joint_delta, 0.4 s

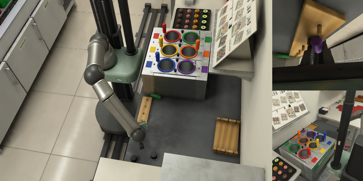R joints -14 65 32 80 -18 83 18, 410 272 31, -62 -26 -74, 48 -88 -9, 22. Torso joints 463. Base. Camera 1207 606 1501, -56 -21 -80, -21 97 -11

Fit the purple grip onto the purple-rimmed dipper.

R505474506514507504500478
